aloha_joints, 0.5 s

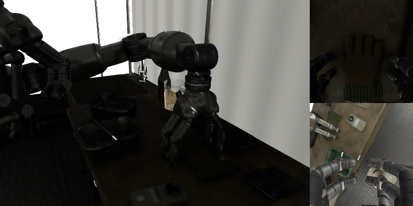R joints 116 19 -68 109 -73 96 17, 498 30 269, 25 24 -94, -14 -95 -28, 25, tips 29 -25 210, 29 25 211, -29 25 211, -29 -25 211. L joints 110 38 -102 79 -75 93 93, 808 360 23, 0 0 -100, 60 80 0, 172, tips 29 99 235, 29 -98 235, -29 -99 235, -29 99 235. Torso joints 460. Camera 988 -354 498, -39 84 -38, 91 42 0
[1.911, 0.656, -1.775, 1.385, -1.316, 1.620, 1.630, 0.85, 0.029, 0.099, 0.235, 0.029, -0.098, 0.235, -0.029, -0.099, 0.235, -0.029, 0.099, 0.235, 2.023, 0.336, -1.190, 1.903, -1.267, 1.678, 0.294, 0.12, 0.029, -0.025, 0.210, 0.029, 0.025, 0.211, -0.029, 0.025, 0.211, -0.029, -0.025, 0.211, 0.460]

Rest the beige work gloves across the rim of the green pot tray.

[1.911, 0.658, -1.776, 1.386, -1.316, 1.619, 1.638, 0.77, 0.029, 0.092, 0.235, 0.029, -0.090, 0.235, -0.029, -0.091, 0.235, -0.029, 0.091, 0.235, 2.023, 0.335, -1.190, 1.903, -1.268, 1.678, 0.294, 0.12, 0.029, -0.026, 0.210, 0.029, 0.025, 0.211, -0.029, 0.025, 0.211, -0.029, -0.025, 0.211, 0.460]
